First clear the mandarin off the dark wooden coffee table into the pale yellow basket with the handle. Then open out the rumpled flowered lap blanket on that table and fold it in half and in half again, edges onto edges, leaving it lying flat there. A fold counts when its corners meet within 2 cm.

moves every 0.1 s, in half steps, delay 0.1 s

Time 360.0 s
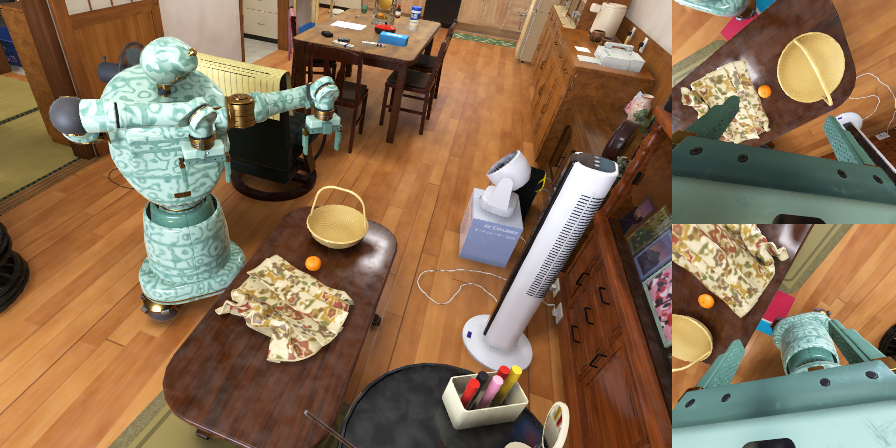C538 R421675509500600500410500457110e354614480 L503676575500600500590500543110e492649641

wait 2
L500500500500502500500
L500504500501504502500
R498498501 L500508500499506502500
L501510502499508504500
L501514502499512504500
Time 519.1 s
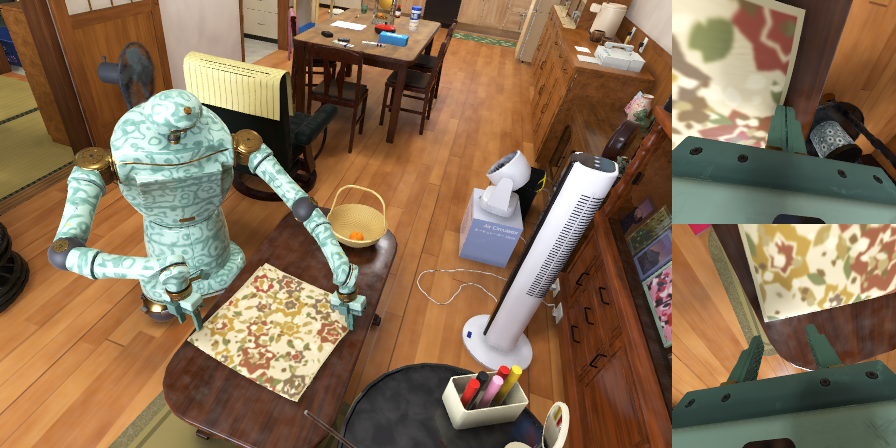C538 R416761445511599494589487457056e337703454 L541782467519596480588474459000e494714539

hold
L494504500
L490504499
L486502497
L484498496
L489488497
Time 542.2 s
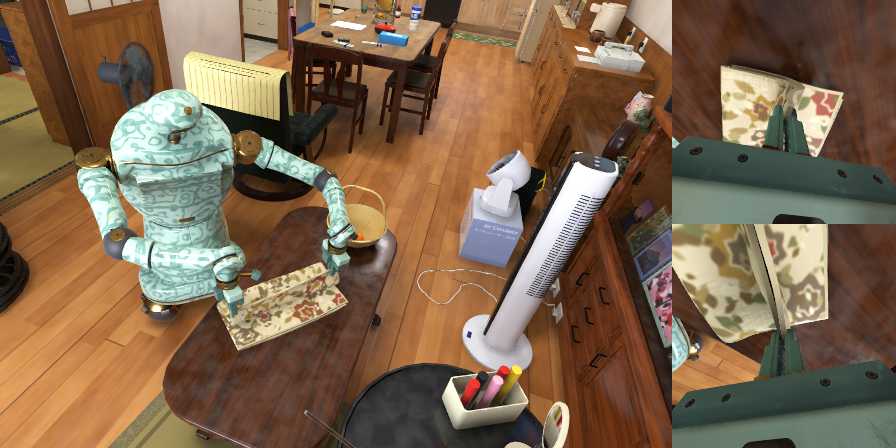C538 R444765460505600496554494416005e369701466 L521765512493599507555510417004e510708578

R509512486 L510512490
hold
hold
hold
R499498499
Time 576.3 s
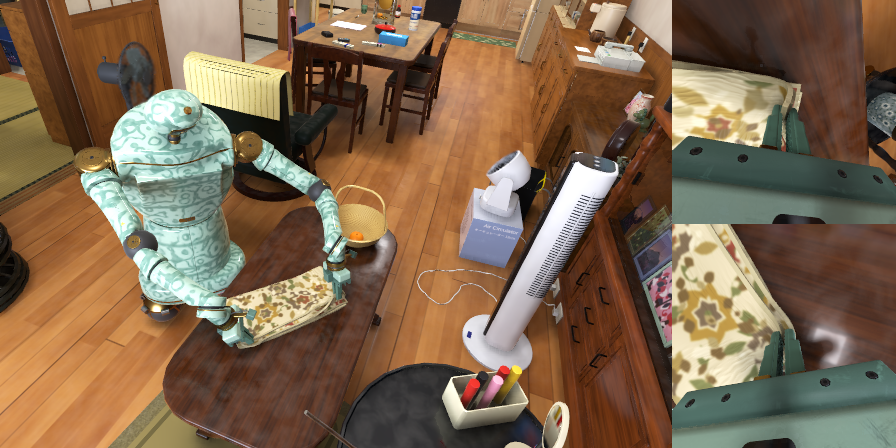C538 R460779448544589516522507403005e376711475 L529777496512597481553477418007e505719577

R499486499 L500482500
R500484500 L500484500
R500486500 L500486500
R500488500 L500488500
hold
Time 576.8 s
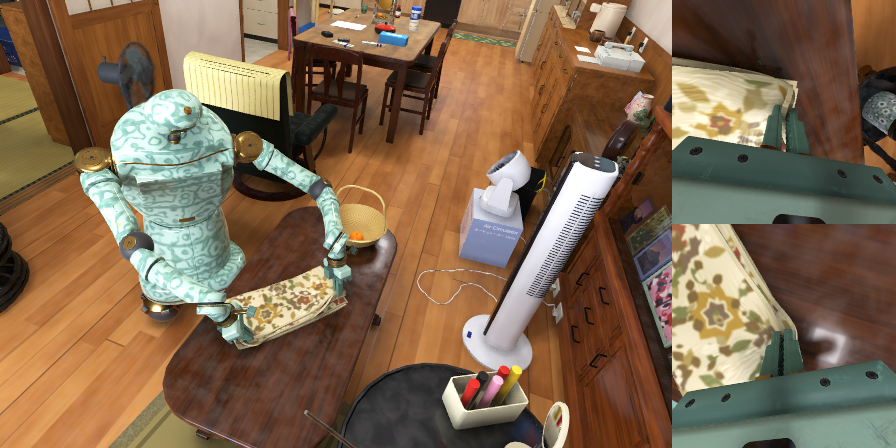C538 R460775447543589516522506403003e374711473 L529773496512597481553477418007e506717577

hold
hold
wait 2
R497478503497500503500 L499480504
R496456504491500506500 L497460506
R494434508490500507500e475470469 L499442507
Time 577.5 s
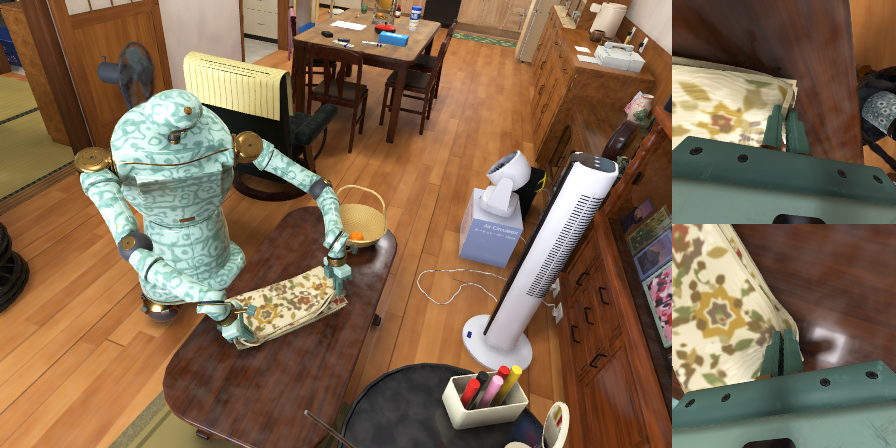C538 R459773448542589515522506403003e372710472 L529771496512597481553477418007e506716577

R493422510487498510500 L497432508
R490414510489498511500 L496426510
R493412510489498511500 L494422508
R494408508487498510500 L497418506
R494404506486498511500 L500412503500500500500
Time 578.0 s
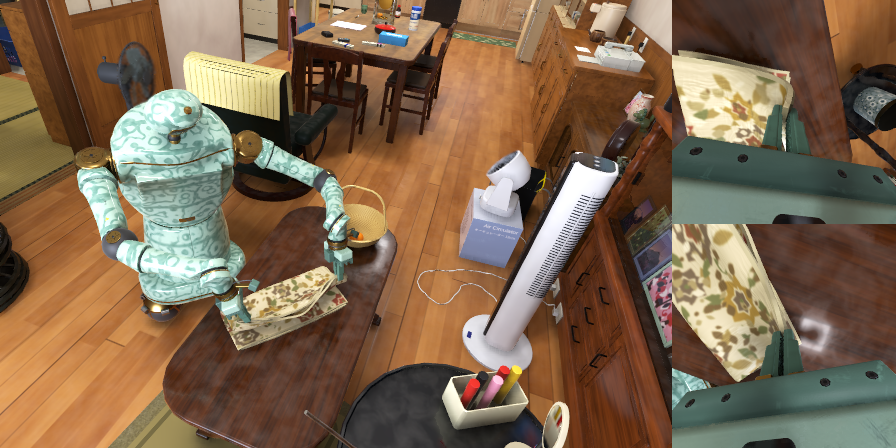C538 R458753449535594505523497403003e368700465 L528753498513597481553477418007e510708580

R496400504484496510500 L500406500499500499500
R499398504486496508500 L504400499497500497500
R499394501486498508500e516426502 L506396497497500497500
R499394501486498508500e517424509 L504396496496500499500
R500400500487496507500e517432514 L501402496496500499500
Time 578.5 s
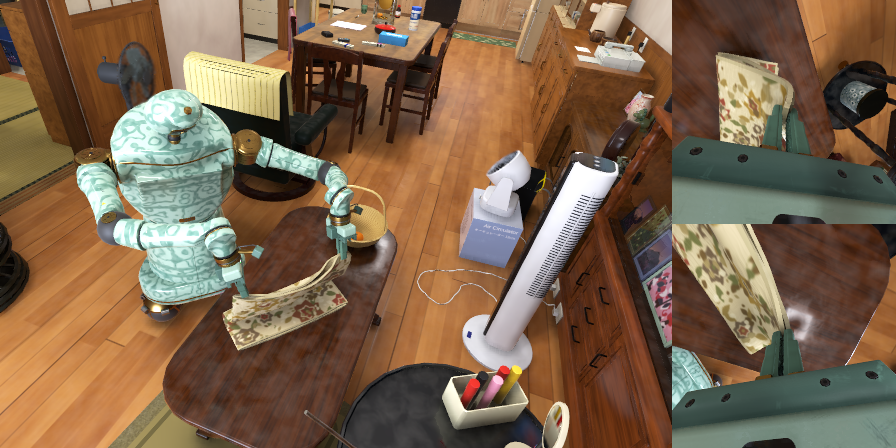C538 R457726450527596492526485405003e370682463 L528727498514597479552475419007e513698577

R500402500487496504500 L501406496494500497500
R500410500487498504500 L503414494496500496500
R500418497489498503500 L503420494496500496500
R500422500489498500500 L503424497494500497500
R500426500490498499500 L503428497494500497500
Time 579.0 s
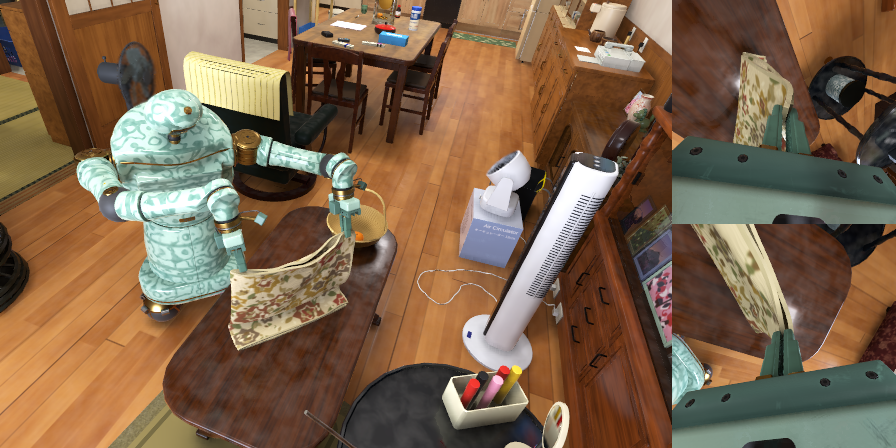C538 R457701450523596482529476407003e374666467 L529703497516595475552470420007e514687572

R501438499492498500500 L501438496496500496500
R500454500492500500500 L501454496496500496500
R500474500 L501474499
hold
hold
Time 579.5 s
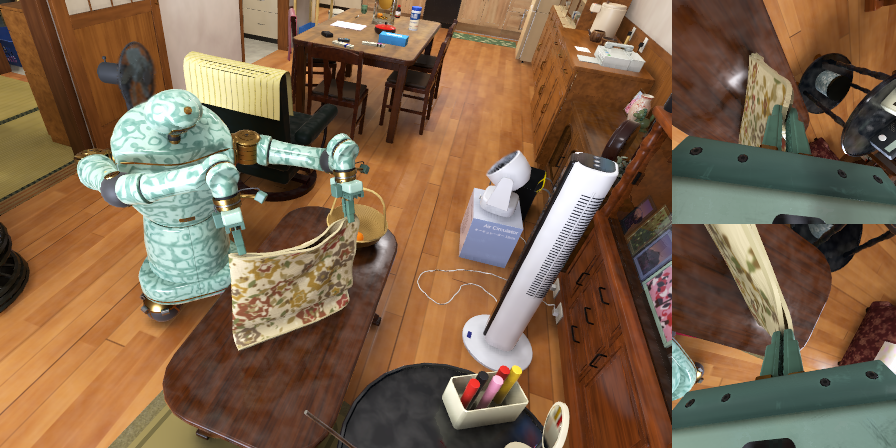C538 R457687449523594476530469410003e376658471 L530690496518594471551466421007e514681569

hold
hold
hold
hold
hold
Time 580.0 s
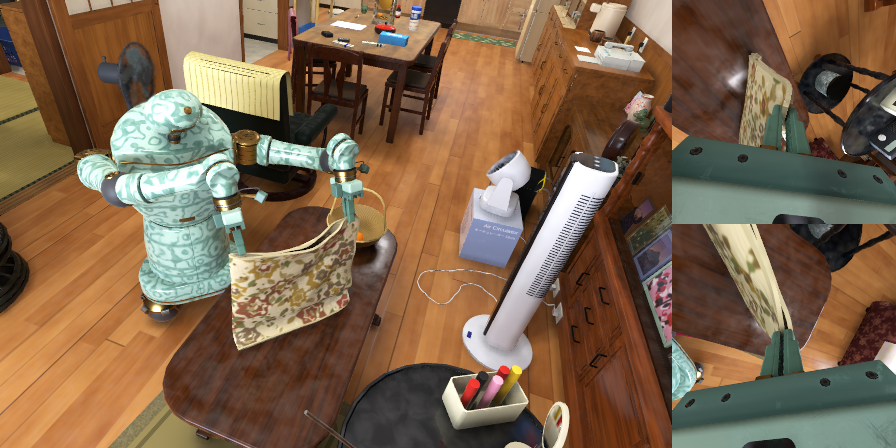C538 R457687449524594476530469410003e376658471 L530690496518594471551466421007e514681569

hold
hold
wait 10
R499496501 L499496501
R501490496499500499500 L501488496
R506480489497500497500 L506480489
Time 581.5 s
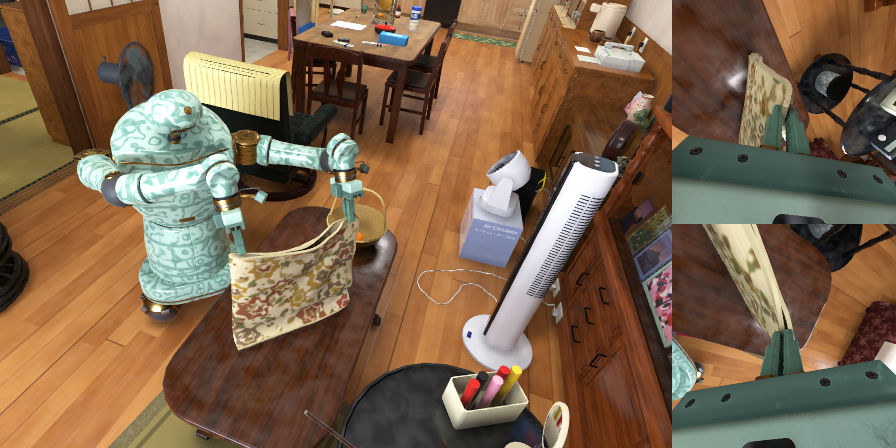C538 R457687449523594476530469410003e376658471 L530690496519594471551466421007e514681569

R510472485494498497500 L510472485499500499500
R513466482493500496500 L511466483
R510468482 L509468486497500497500
R507474487496500499500 L504474490
R500484500 L500486500
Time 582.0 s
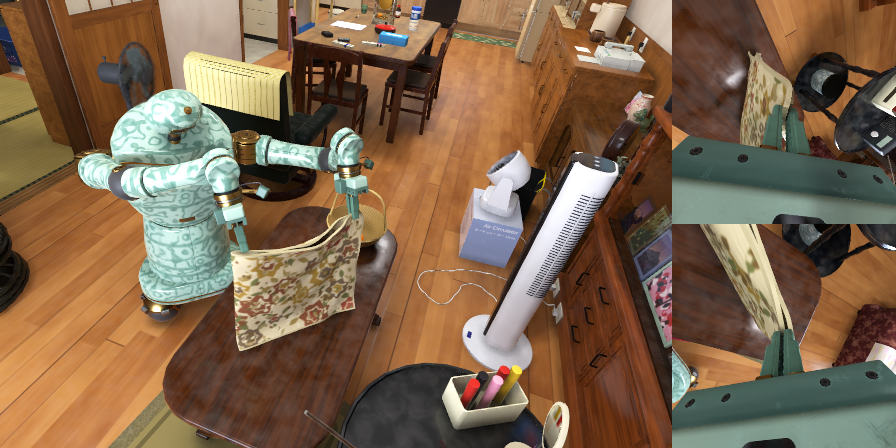C538 R460681445526593473529466411003e380655476 L532683492519594470551465421007e513677563

R493496510499500501500 L494496511
R487512518503500503500 L487510521500500500500
R483524525504500504500 L483524525501500501500
R479538532507500504500 L480538531504500504500
R476548535507498504500 L479548535507500504500
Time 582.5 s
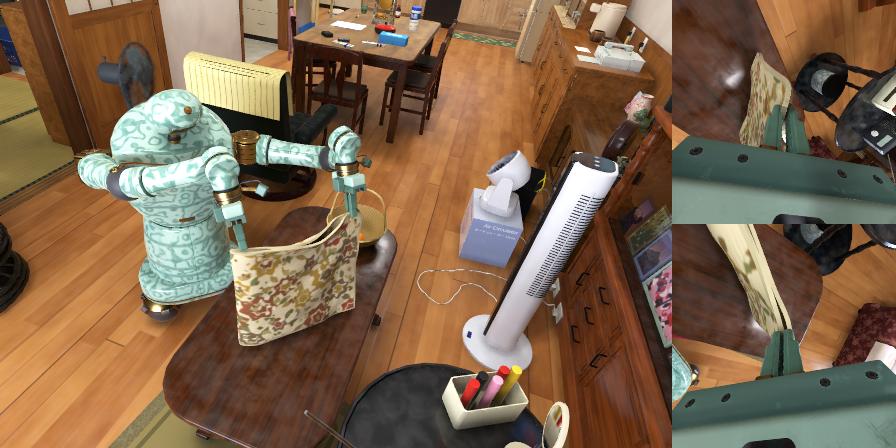C538 R459682448525593473529467410003e378656474 L530684495519594471551465421007e514677567

R473560544508496506500 L474558542507500504500
R467564549510496507500e469524469 L470564549508500506500
R464568555511496509500e470522473 L467566555510500507500
R461572558514496509500 L464570558511500509500
R460576562515494510500 L463574562514500509500
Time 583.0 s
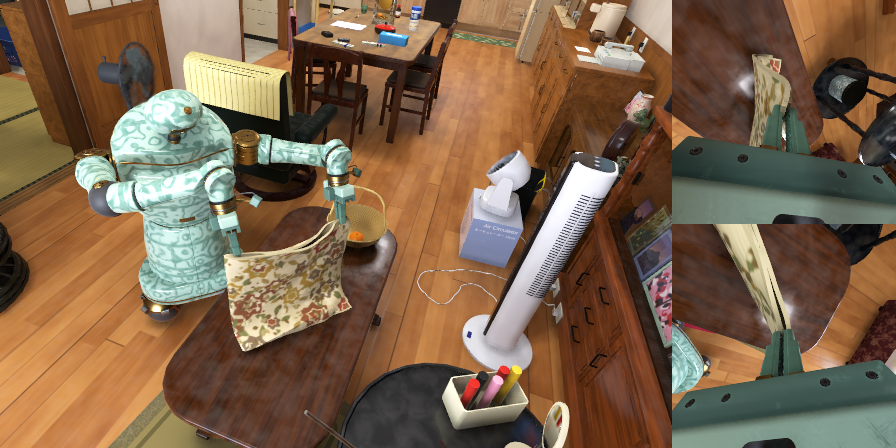C538 R451698459520596481533475409003e369663464 L523701506515596477552473419007e515683581

R459576563514494511500 L460576565515500510500
R459576566513494510500 L459576566518500513500
R459576566511494511500 L459576566520500514500
R459576563513494510500 L460576565520500514500
R461576561511494509500 L461574563521500516500
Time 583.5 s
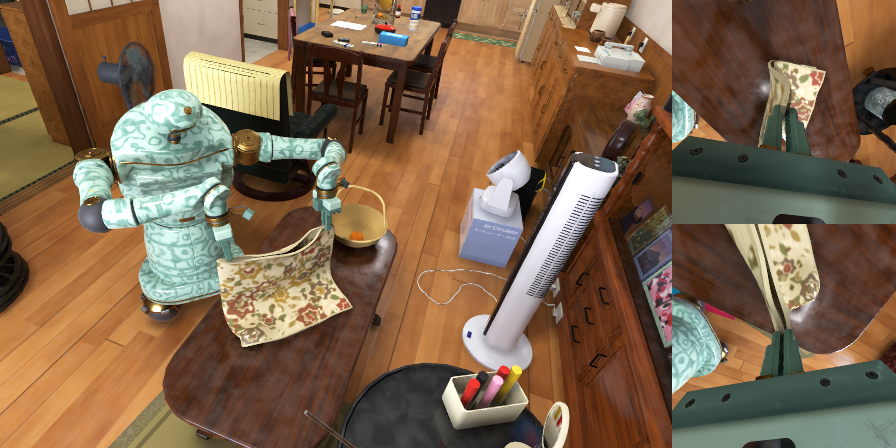C538 R440719476513599493540488409003e363672459 L512722523505600492554490416007e513684597

R469576551510494507500 L469572551523500517500
R480572534510494504500 L480570534520500517500
R500566500508494503500 L499564501514500514500
R517560469506496500500 L516558473508500509500
R533554448501500496500 L530552451
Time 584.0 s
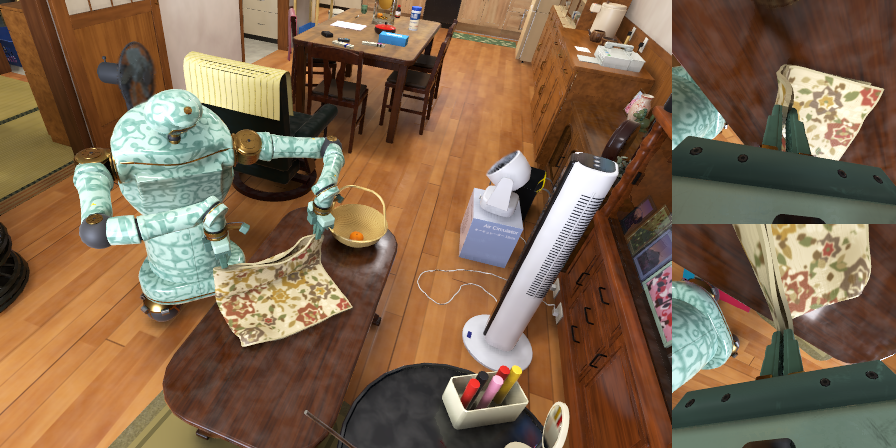C538 R433739486507600502545499411003e361686458 L506741533491599509554512417007e512686600

R540552435499504493500 L537550441497500497500
R543550432499506490500 L539548437492500491500
R541548434497506489500 L539546437489500489500
R536544439496504490500 L534542444487500487500
R531544446494504489500 L531542449487500487500
